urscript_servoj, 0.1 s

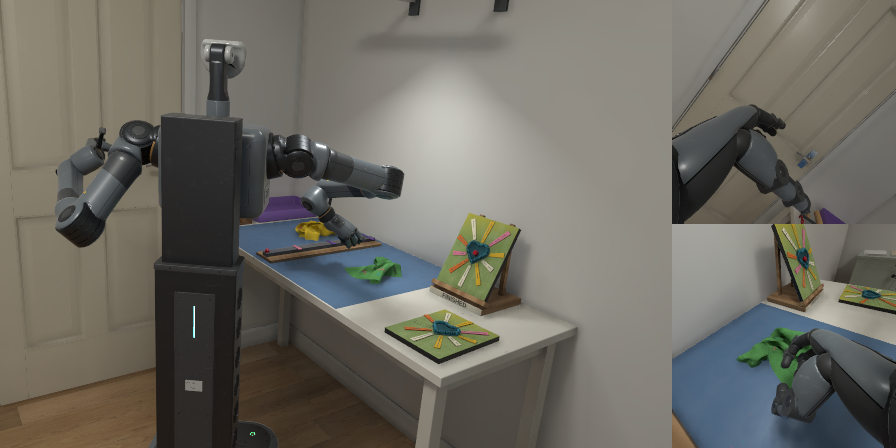R joints 24 75 -45 114 -145 104 2, 442 -403 91, 52 -27 -81, -59 -80 -12, 12, tips 17 27 108, 26 66 109, 6 44 75, -13 40 67. L joints -51 16 46 141 -95 22 -133, 365 422 381, 91 -40 -12, -41 -91 -11, 96, tips 17 13 122, 29 -106 123, 6 -107 125, -18 -107 121. Torso joints 681. Camera -1472 -352 683, 96 0 -27, 3 -100 8
servoj([0.4237, 1.3128, -0.7792, 1.9947, -2.5335, 1.8095, 0.0435]) # right
rq_move(224) # right
set_thumb([0.017, 0.027, 0.108]) # right
set_index([0.026, 0.066, 0.109]) # right
set_middle([0.006, 0.044, 0.075]) # right
set_ring([-0.013, 0.040, 0.067]) # right
servoj([-0.8895, 0.2719, 0.8102, 2.4597, -1.6540, 0.3789, -2.3242]) # left
rq_move(0) # left
set_thumb([0.017, 0.013, 0.122]) # left
set_index([0.029, -0.106, 0.123]) # left
set_middle([0.006, -0.107, 0.125]) # left
set_ring([-0.018, -0.107, 0.121]) # left
set_torso([0.681])

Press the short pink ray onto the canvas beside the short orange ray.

servoj([0.6441, 1.2542, -0.9739, 1.9353, -2.4799, 1.8001, -0.1972]) # right
set_index([0.025, 0.066, 0.109]) # right
set_ring([-0.013, 0.040, 0.066]) # right
servoj([-0.8893, 0.2717, 0.8084, 2.4587, -1.6505, 0.3782, -2.3293]) # left
